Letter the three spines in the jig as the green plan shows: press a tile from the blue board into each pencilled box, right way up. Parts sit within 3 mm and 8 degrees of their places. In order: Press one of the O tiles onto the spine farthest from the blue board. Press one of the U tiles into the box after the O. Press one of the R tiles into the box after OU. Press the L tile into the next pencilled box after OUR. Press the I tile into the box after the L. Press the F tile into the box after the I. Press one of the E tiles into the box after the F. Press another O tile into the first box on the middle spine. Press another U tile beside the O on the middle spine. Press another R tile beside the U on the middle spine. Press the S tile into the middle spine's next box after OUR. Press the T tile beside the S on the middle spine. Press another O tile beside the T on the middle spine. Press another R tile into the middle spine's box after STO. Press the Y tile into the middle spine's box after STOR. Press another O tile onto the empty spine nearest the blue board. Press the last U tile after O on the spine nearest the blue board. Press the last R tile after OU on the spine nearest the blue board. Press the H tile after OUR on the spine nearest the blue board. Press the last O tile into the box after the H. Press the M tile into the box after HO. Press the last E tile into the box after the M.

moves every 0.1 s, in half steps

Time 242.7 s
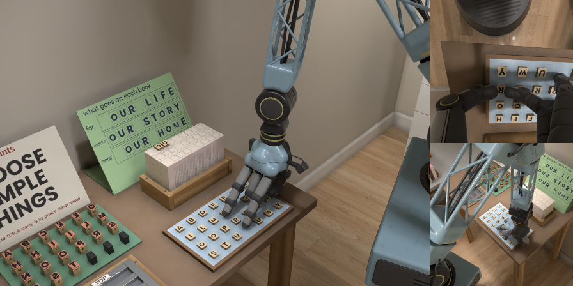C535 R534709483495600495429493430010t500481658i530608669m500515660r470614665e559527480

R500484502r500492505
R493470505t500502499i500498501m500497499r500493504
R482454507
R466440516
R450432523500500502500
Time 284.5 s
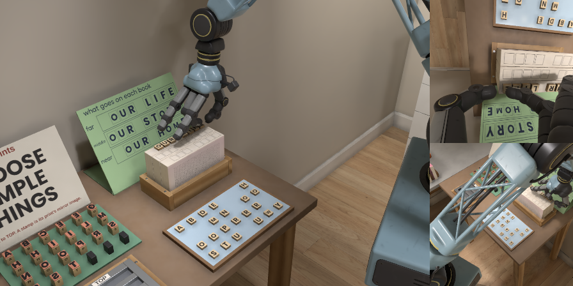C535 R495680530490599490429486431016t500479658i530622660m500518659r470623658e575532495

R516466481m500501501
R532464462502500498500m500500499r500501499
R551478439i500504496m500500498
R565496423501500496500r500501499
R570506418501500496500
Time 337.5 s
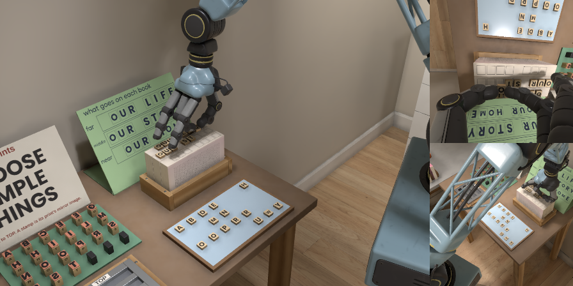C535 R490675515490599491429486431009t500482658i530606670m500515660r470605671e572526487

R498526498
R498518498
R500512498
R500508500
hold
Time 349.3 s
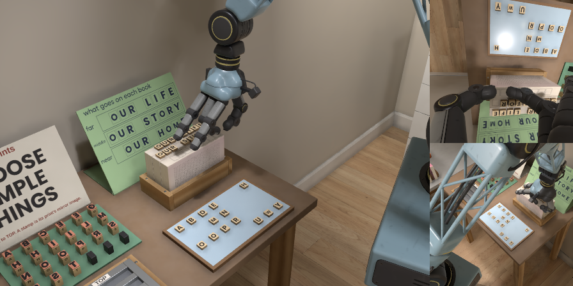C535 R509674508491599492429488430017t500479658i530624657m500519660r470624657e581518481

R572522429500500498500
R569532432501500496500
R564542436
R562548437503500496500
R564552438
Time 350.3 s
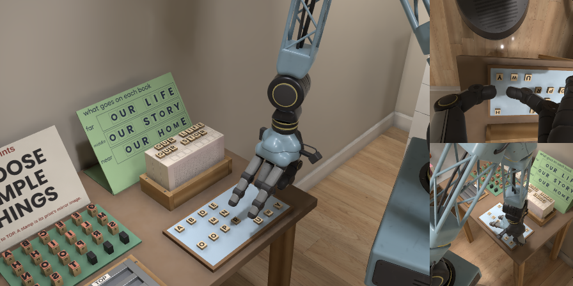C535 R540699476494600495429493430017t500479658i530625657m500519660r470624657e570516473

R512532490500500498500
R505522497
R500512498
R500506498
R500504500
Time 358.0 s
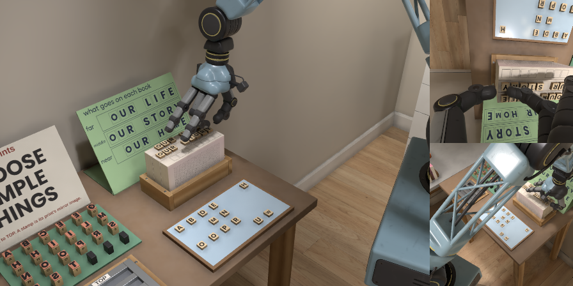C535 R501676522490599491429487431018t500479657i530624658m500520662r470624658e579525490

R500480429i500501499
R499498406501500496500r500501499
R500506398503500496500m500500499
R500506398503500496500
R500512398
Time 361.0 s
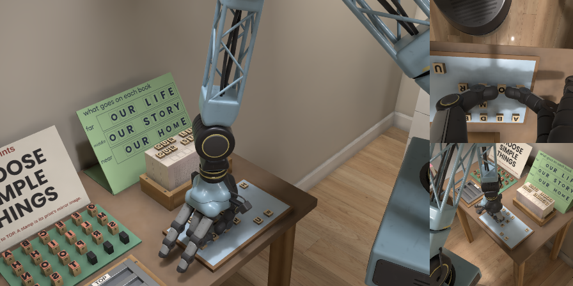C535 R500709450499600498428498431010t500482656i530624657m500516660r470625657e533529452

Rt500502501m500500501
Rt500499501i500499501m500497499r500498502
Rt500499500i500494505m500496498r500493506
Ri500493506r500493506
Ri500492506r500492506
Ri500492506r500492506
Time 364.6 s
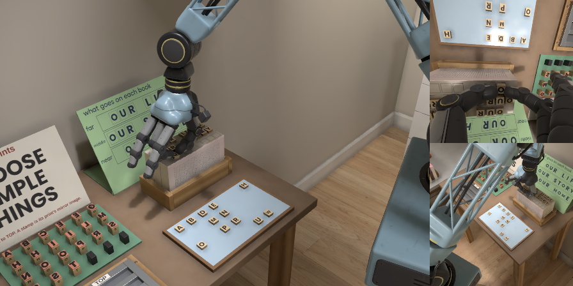C535 R477679491490599490429486431010t500482657i530605671m500515660r470606671e561527481

R500508500
hold
Rm500497499
Rt500501500m500499500
Rt500499500m500501500
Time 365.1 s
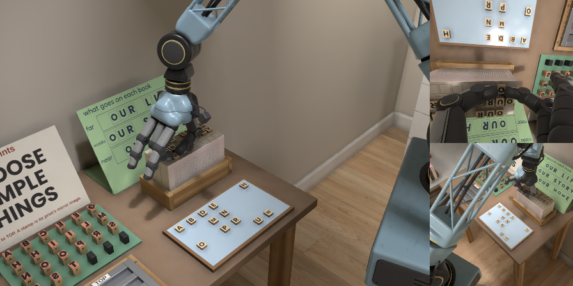C535 R477680491490599490429486431010t500482657i530605671m500515661r470606671e561527481

hold
Rt500498500m500501500
Rt500498500m500502500
Rt500498500m500502500
Rt500499500m500502500
Ri500508495m500502500r500508495
R500492500i500514491m500501500r500513491
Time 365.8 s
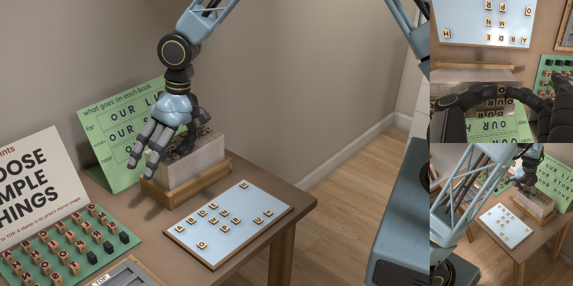C535 R477680491490599490429486431015t500480657i530609669m500518660r470609669e561527482

R502486500t500500501i500515489r500515490
R509490508i500511491r500511491
R516500513r500507494
R512510513i500503497
R505516505i500506495
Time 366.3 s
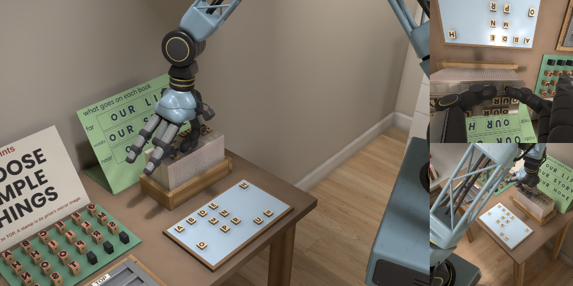C535 R479679494490599490429486431016t500480658i530618663m500519660r470623658e563526482

R500512500r500502499
Ri500508493
Ri500503497
Rm500501502
R502504500
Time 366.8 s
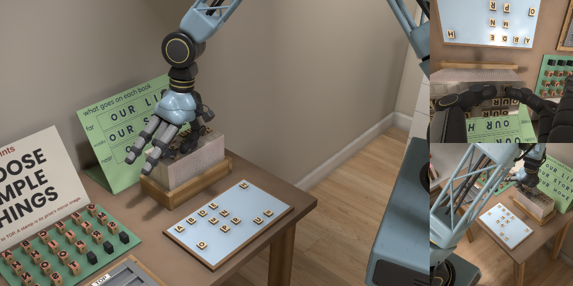C535 R479680494489599490429486431015t500480658i530624658m500518659r470625657e563527482

R502490500m500501503
R505476497t500499500m500502503
R521468486m500501501
R541470472502500498500m500500499
R564488456503500496500
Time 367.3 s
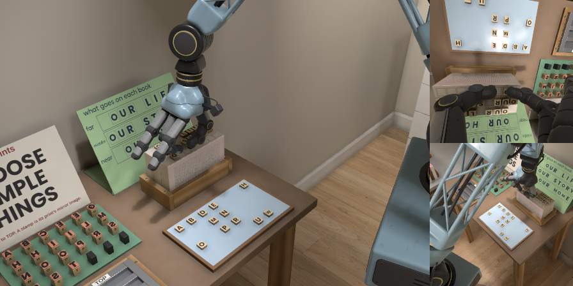C535 R485674489490599491429487431017t500479658i530624657m500519661r470625657e567521478

R582512447503500496500
R588532447503500496500
R587542446503500495500
R583550445503500495500
R580552447503500495500
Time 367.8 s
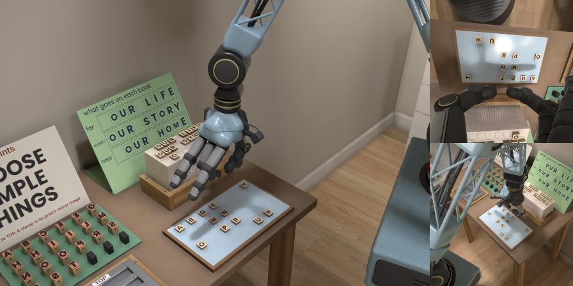C535 R509684474494600494429491431017t500479658i530624657m500519660r470625657e569515469

R582554449503500495500
R577554451503500496500
R566554458503500496500
R552550468505500495500
R531542480
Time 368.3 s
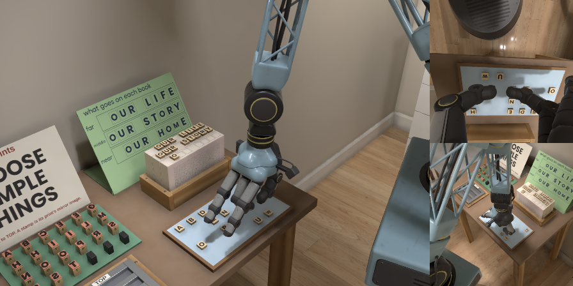C535 R526699463497600497428496430017t500479658i530624657m500519660r470625657e557517462

R515532489503500496500
R507522497
R500514500
R498508500
hold
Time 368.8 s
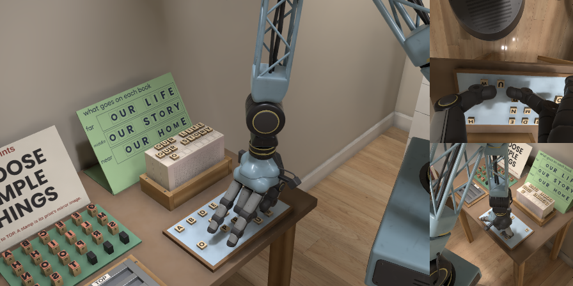C535 R527704463498600498428497430017t500479658i530624657m500519660r470625657e549521460

hold
hold
R502514500
R502528500
R500528500
R500518500t500502500m500498500
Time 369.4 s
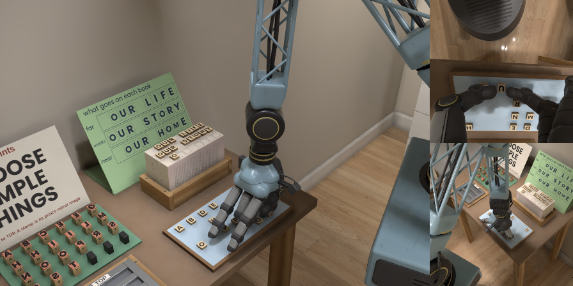C535 R527707463498600498428497430017t500479658i530624657m500519660r470625657e544524460

R500510500t500505500m500495500
R498510498m500495500
Rm500495500
Rt500498501m500499500
Rt500499500i500497502m500497498r500498502
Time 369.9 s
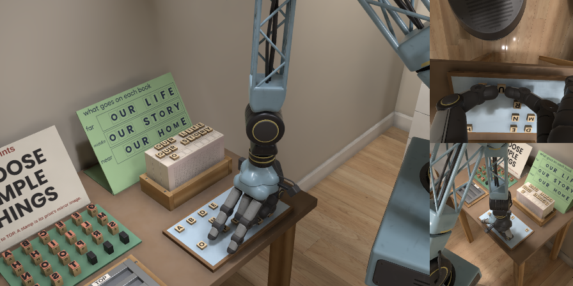C535 R527709463498600499428498430010t500482657i530624657m500516660r470625657e542525459

Rt500500499i500493506m500496498r500494505
Ri500492506r500492506
Ri500492506m500497499r500493506
Rt500501501i500492506r500492506
Ri500493505r500492506
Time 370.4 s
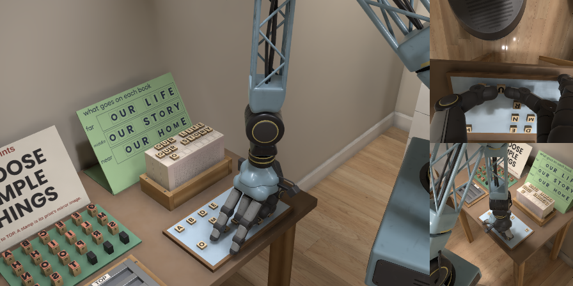C535 R527709463498600499428498430010t500482656i530615664m500515660r470617663e542525459

Ri500493504r500496503
R502498500i500494504r500496502
R500490502
R493472507t500502500i500496503m500497499r500497502
R483454513498500502500t500503499r500496502
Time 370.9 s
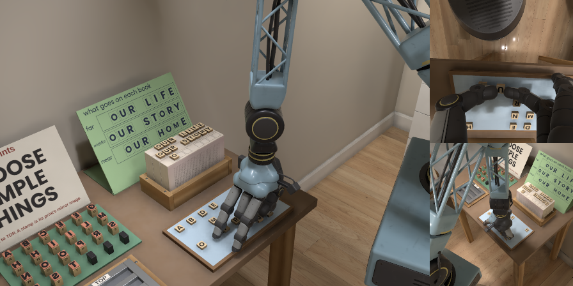C535 R527706463498600498428497430010t500481658i530606670m500514660r470609669e546523460

R467444524
R450442535497500504500e566472526
R439442541497500504500e562480527
R436442544495500503500e556488528
R435442546495500503500e548492526
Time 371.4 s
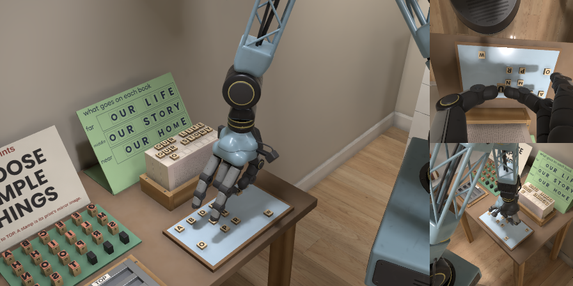C535 R513690472496600496429494430010t500482658i530605671m500515660r470605671e563516466

R436442544495500503500
R436444544497500504500
R433448548497500505500
R429456549495500505500
R426466550
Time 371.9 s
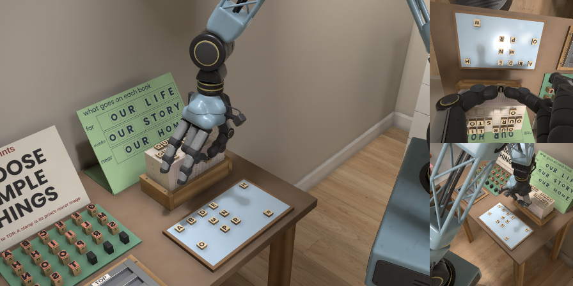C535 R495675485492599493429489430010t500482658i530605671m500515660r470605671e570516472

R434480546497500504500
R443490537497500504500
R461498529
R474506519500500502500
R486510509
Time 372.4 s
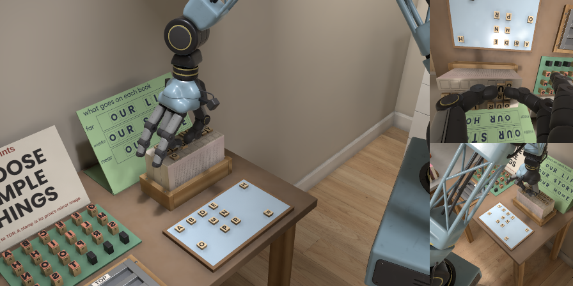C535 R482673494491599491429487431010t500482658i530605671m500515660r470605671e566522478

R495508505500500502500
R498506502
hold
hold
R502500500
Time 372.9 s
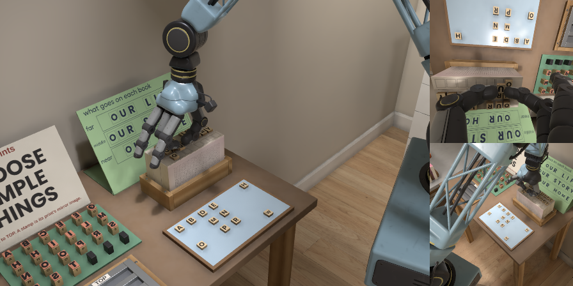C535 R481674495490599490429486431010t500482658i530605671m500515660r470605671e565523480

hold
hold
R498512500
R498524502
R498524502
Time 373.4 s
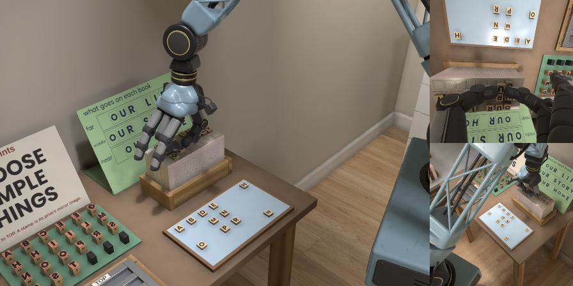C535 R481676495490599490429486431010t500482658i530605671m500515660r470605671e564525481

R500518500
R500510500
R500508500
Rm500497499
hold
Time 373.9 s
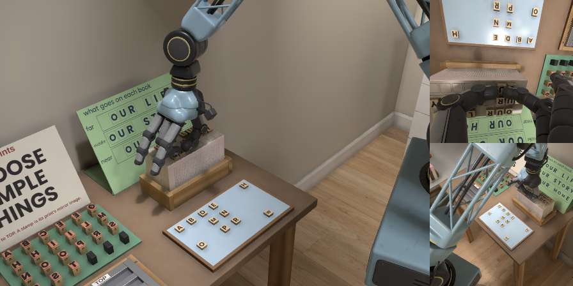C535 R480680495490599490429486431005t500483657i530605671m500511658r470605671e563526482

Rt500500501i500505497m500500501r500505497
Rt500498501i500513491m500505502r500512492
Rt500496501i500516489m500508502r500515490
Ri500515489m500508502r500512491
Rm500508502r500509493
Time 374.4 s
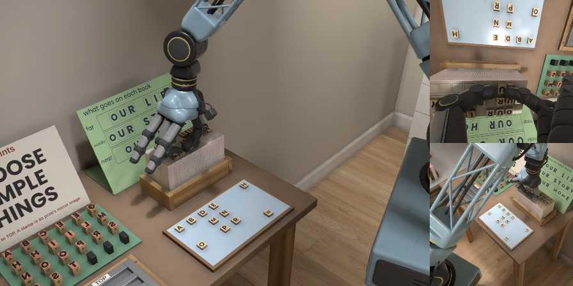C535 R480680495490599490429486431012t500480658i530623659m500516658r470620660e563526482

Rm500506503
Ri500502498m500506503
Rm500504502
R500494500
R502488500m500504502
R511492506m500501501
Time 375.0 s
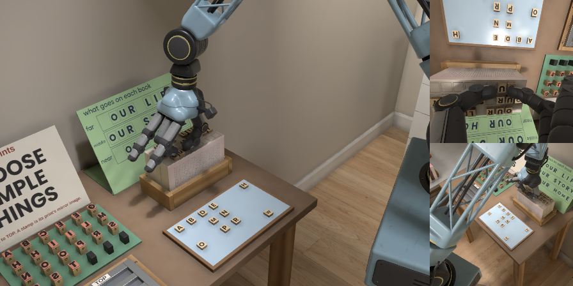C535 R481679495490599490429486431019t500479658i530623659m500521661r470625657e563526481

R518500514m500498500
R512510511m500497499
R504514503
R500510500
Rm500499501
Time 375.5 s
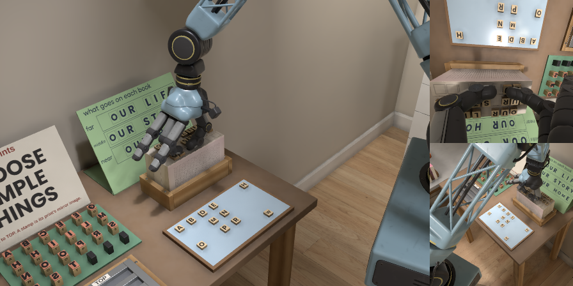C535 R483680497490599490429486431017t500479658i530623659m500519659r470625657e565526482

hold
Rm500499502
R500504500
R500492500
R502480498t500499500m500500503
R513468486m500500501
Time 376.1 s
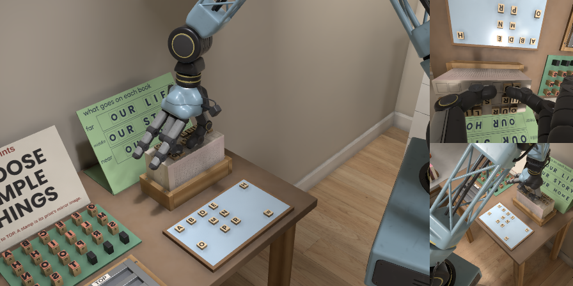C535 R483678497490599490429486431016t500479658i530623659m500519661r470625657e566525482

R526466471502500498500m500501500
R545484452m500500499
R558508436502500498500
R561528433m500500499
R558540436501500496500
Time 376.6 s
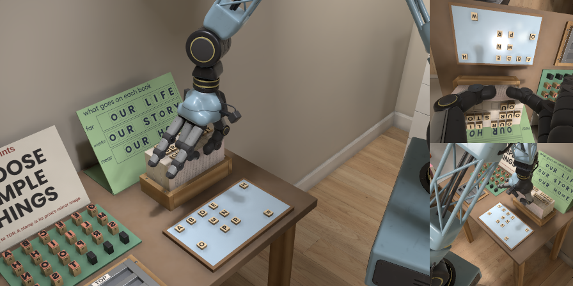C535 R495677484491599492429488430017t500478658i530623659m500519660r470625657e570516472

R553552439501500494500
R552558443503500496500
R550560443503500496500
R548560446
R540558455503500496500
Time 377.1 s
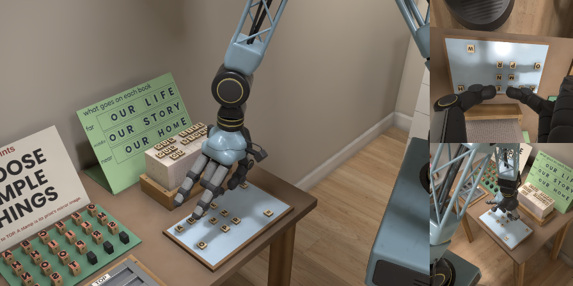C535 R509692468494600494429491430017t500478658i530623659m500519660r470625657e560518467

R531552468
R518540481502500498500
R508532491502500498500
R503520496
R500512498
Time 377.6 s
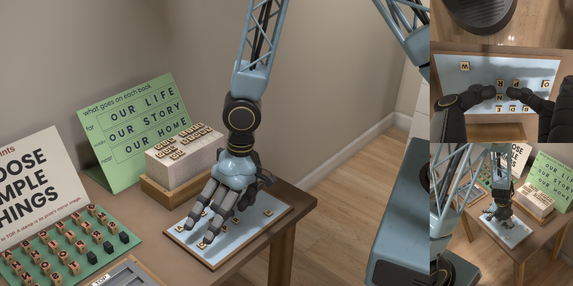C535 R514703463495600496428494430017t500478658i530623659m500519660r470625657e549523463

R500506502
R500504502
hold
hold
hold
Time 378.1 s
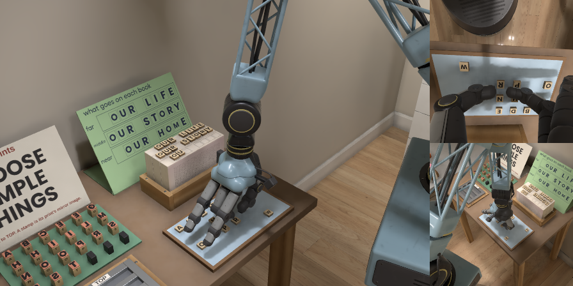C535 R514704463495600496429494430017t500478658i530623659m500519660r470625657e547523463

R500512500
R500524500
R500524500
R500518500t500502500i500502498m500498500
R500512500t500505500m500495500
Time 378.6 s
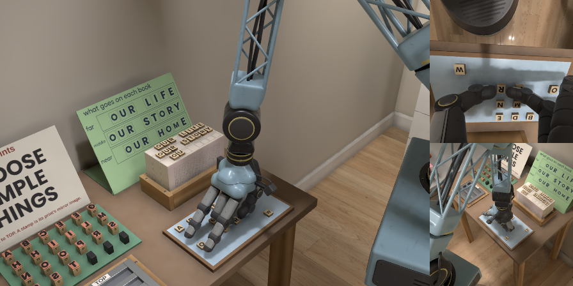C535 R514709463495600496429494430016t500479658i530622659m500518660r470625657e543527464

R500508500
Rt500505500m500495500
Rt500500499m500499499
Rt500501498i500499500m500496498r500496503
Ri500496503r500493506
Rt500502499i500495504r500493506
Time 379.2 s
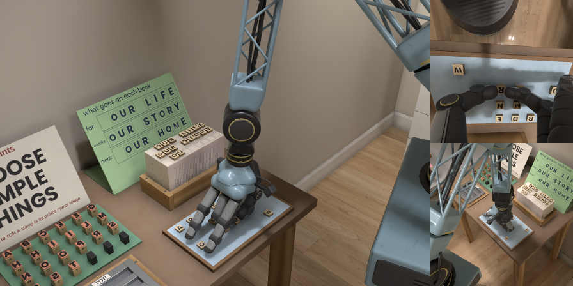C535 R514709463495600496429494430011t500481658i530617663m500516660r470621660e542528464

Ri500498502r500492506
Rr500493506
Ri500501499r500494504
Rr500495503
R500494500
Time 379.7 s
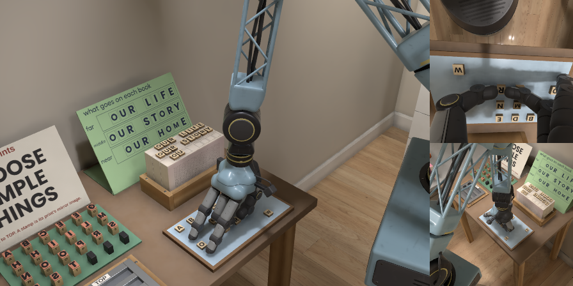C535 R514709463495600496429494430011t500482657i530614666m500516660r470611668e542528464

R500484500i500497502r500496502
R495466505i500496503m500496499r500496502
R487450516498500502500
R475438532t500502499
R466430544498500502500r500499501
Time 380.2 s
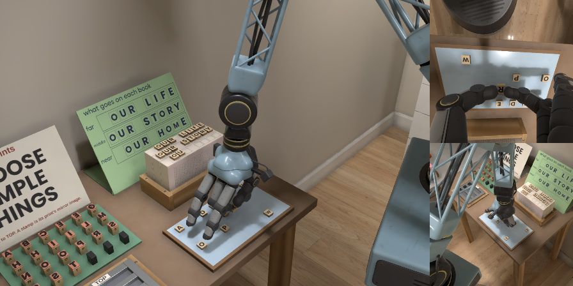C535 R511699467495600495429493430010t500482658i530611668m500515660r470606670e553521466

R459428551498500502500t500503499i500501499
R456428554495500503500
R454430556
R452432557497500504500i500498501m500496498
R446442563497500504500
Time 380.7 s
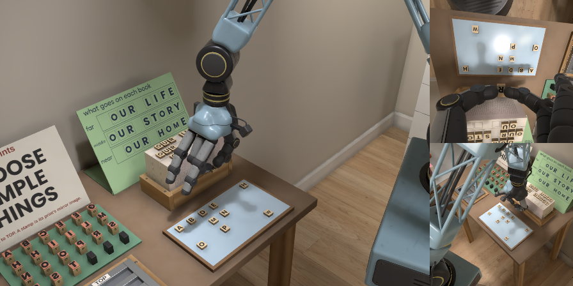C535 R499679481492599493429490430009t500482658i530611668m500515660r470605671e569516471

R445456568495500503500i500497502
R448474565i500497502
R454486556498502502500
R465496540
R478506528500500502500
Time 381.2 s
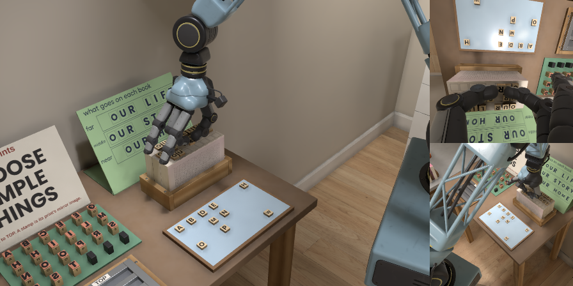C535 R486672497491599491428487431009t500482658i530607670m500515660r470605671e570521479

R489510514
R495510505500500502500
R498506502
hold
hold
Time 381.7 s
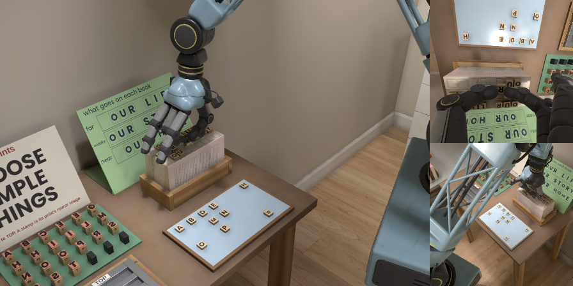C535 R484674499490599490429486431009t500482658i530607671m500515660r470605671e569523482

R500500498
hold
hold
R500512498
R498524498
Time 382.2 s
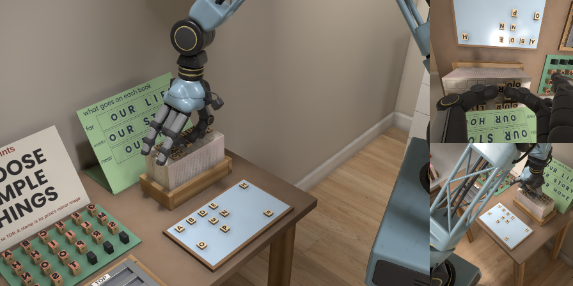C535 R484676498490599490429486431009t500482658i530607671m500515660r470605671e568524482

R498526498
R500520500
R500512500
R500508500
hold
Rt500501499m500497498
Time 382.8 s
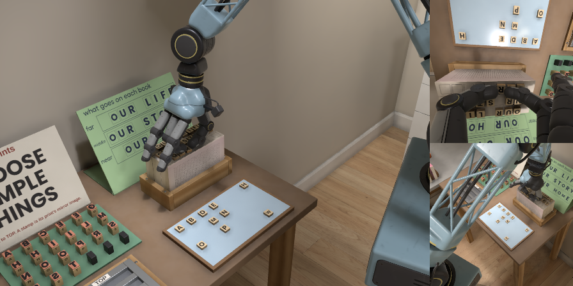C535 R484680498490599490429486431010t500482658i530607671m500515659r470605671e566526483

Rt500501500m500499500
Rt500499500m500500501
hold
Rt500499500m500501500
Rt500498500m500502500
Rt500497500m500504501
hold
R500500500t500499500m500504502
R500494500m500504502
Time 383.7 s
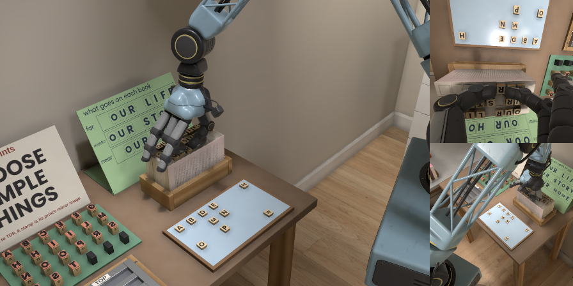C535 R484680498490599490429486431014t500479658i530607671m500516659r470605671e566526484

R502488500
R509492508i500503498r500504498
R515500515i500510493m500499500r500511493
R512510513i500514490m500499500r500514490
R505514505i500513490r500513490
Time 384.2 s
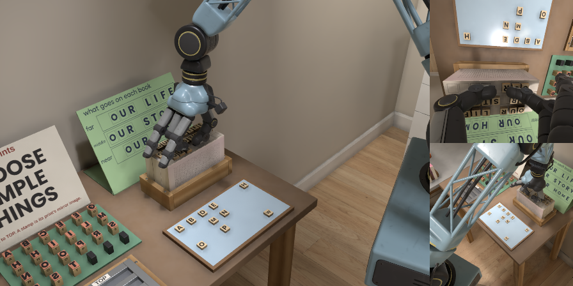C535 R487679501490599490429486431016t500479658i530615665m500519660r470614665e568526484

R502510500i500508493r500509493
hold
Ri500502498
R502506500m500500502
R502504500
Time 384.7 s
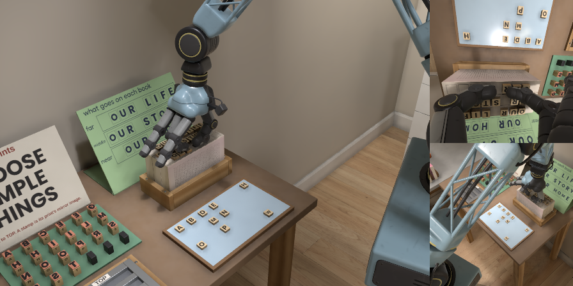C535 R486680500490599490429486431016t500479658i530623658m500519659r470624658e568526485

R502492500
R504478499m500501502
R520466494
R543466488502500498500i500501499r500501499
R571482482m500500499
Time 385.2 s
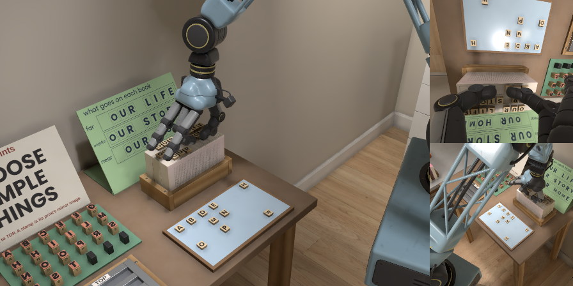C535 R493673499490599491429487431017t500479658i530624658m500519661r470623658e573521481

R588504481503500496500
R591532486503500496500r500502498
R582554490503500496500
R568574498503500496500
R553584503503500496500
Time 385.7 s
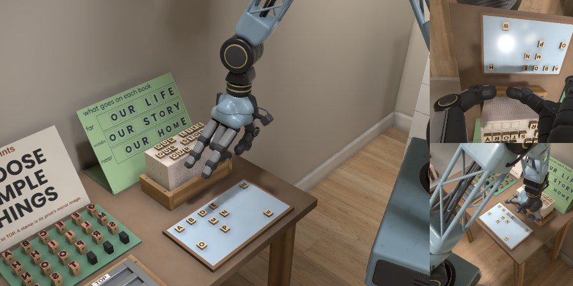C535 R515687496493600494428490431017t500479658i530624657m500519660r470623659e577518480

R540580504503500496500
R530570504503500496500
R518552500503498496500
R508538500
R502524498502500498500
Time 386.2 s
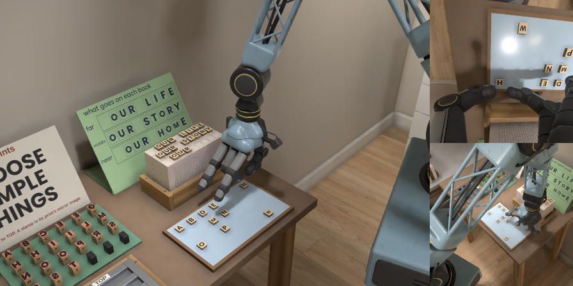C535 R521702497495600495429493430017t500479658i530624657m500519660r470623659e568527486

R502514500
R498506500
R500504500
hold
hold
hold
